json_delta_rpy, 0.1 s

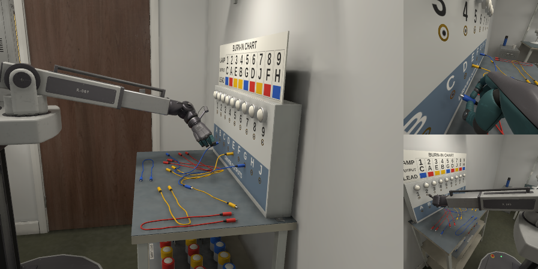R 814 30 90, 57 -3 -82, -5 -100 0, 0, tips 18 38 104, 19 57 102, 7 32 70, -8 29 64, -17 31 57. Base. Camera 398 -1246 469, 26 94 -23, 97 -26 2

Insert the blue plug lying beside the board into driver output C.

{"arm": {"thumb": {"thumb_x": -0.8, "thumb_y": -4.4, "thumb_z": 3.5}, "index": {"index_x": -1.2, "index_y": 4.0, "index_z": 3.5}}}
